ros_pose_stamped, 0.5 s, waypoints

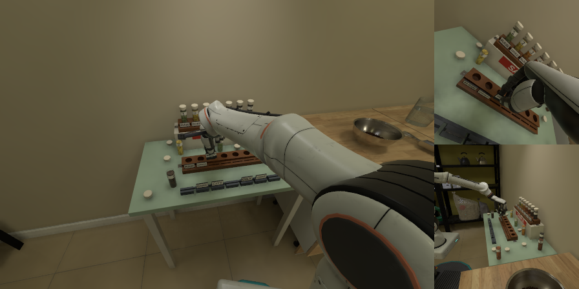R 594 271 117, 7 -7 -99, 95 32 5, 0, tips 21 55 177, 34 74 178, 9 76 178, -14 60 80, -31 59 72. Base. Head 7 38. Camera 27 168 614, 78 10 -62, 13 -99 0
pose: {position: {x: 0.5936, y: 0.2715, z: 0.1168}, orientation: {x: 0.585, y: 0.810, z: -0.008, w: 0.051}}
gripper: {position: 0.0000}
thumb: {thumb_x: 0.0214, thumb_y: 0.0552, thumb_z: 0.1765}
index: {index_x: 0.0341, index_y: 0.0743, index_z: 0.1785}
middle: {middle_x: 0.0094, middle_y: 0.0755, middle_z: 0.1777}
ring: {ring_x: -0.0139, ring_y: 0.0596, ring_z: 0.0796}
little: {little_x: -0.0309, little_y: 0.0589, little_z: 0.0723}
base: {forward: 0.0000, left: 0.0000, turn_left: 0.000}
head: {pan: 0.130, tilt: 0.669}

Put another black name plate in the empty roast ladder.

pose: {position: {x: 0.6069, y: 0.2642, z: 0.0820}, orientation: {x: 0.585, y: 0.809, z: -0.004, w: 0.059}}
thumb: {thumb_x: 0.0237, thumb_y: 0.0752, thumb_z: 0.1695}
index: {index_x: 0.0305, index_y: 0.0630, index_z: 0.1737}
middle: {middle_x: 0.0082, middle_y: 0.0662, middle_z: 0.1731}
ring: {ring_x: -0.0149, ring_y: 0.0614, ring_z: 0.0787}
little: {little_x: -0.0300, little_y: 0.0584, little_z: 0.0728}
base: {forward: 0.0000, left: -0.0001, turn_left: 0.000}
